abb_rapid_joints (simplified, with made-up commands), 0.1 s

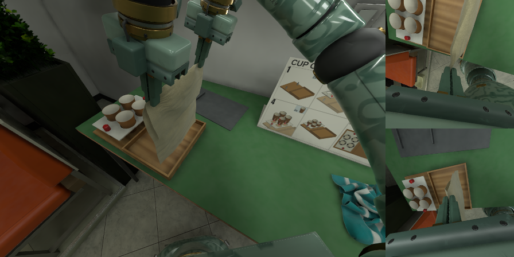R joints 111 22 -66 78 140 -132 145, 574 -91 327, 15 20 -97, -60 -76 -25, 2. L joints 141 13 -94 101 160 -121 89, 409 37 328, 15 18 -97, -60 -77 -23, 2. Torso joints 252. Base. Head -9 49. Camera 181 -11 483, 65 -10 -75, -15 -99 0
T_ROB_R: MoveAbsJ [110.8,21.7,-65.9,77.6,139.7,-131.6,144.6], v10, fine, tool0;
T_ROB_R: g_MoveTo 2.0;
T_ROB_L: MoveAbsJ [140.5,13.2,-94.3,101.3,160.4,-120.9,89.1], v10, fine, tool0;
T_ROB_L: g_MoveTo 2.0;
Set_torso [251.9];
Set_base [0.0,0.0,0.0];
Set_head [-8.6,48.6];

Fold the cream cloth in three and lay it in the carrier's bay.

T_ROB_R: MoveAbsJ [110.7,22.0,-65.8,78.0,139.8,-131.6,144.7], v80, fine, tool0;
T_ROB_R: g_MoveTo 2.4;
T_ROB_L: MoveAbsJ [140.7,13.0,-94.4,101.3,160.5,-120.9,89.3], v80, fine, tool0;
T_ROB_L: g_MoveTo 0.0;
Set_base [8.1,9.4,0.0];
